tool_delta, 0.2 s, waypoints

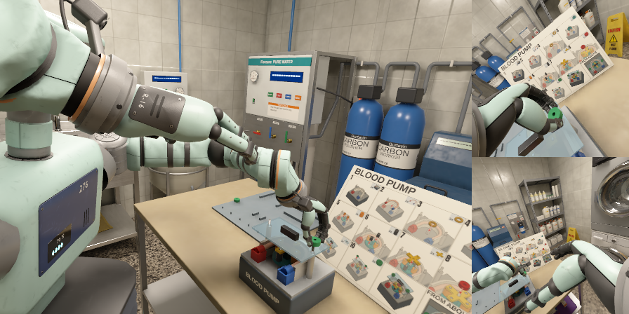R -28 79 317, 22 56 80, 96 4 -29, 81, tips 13 -10 103, 18 89 104, 3 90 105. L 191 341 544, 12 99 -11, -82 4 -57, 18, tips 13 -25 104, 20 -55 105, 5 -55 105. Base. Camera 516, 1 28 96, 100 -5 0

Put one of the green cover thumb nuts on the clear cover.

R500500500 L499501504500500500485t501485495i499506498m500509496 B500500500
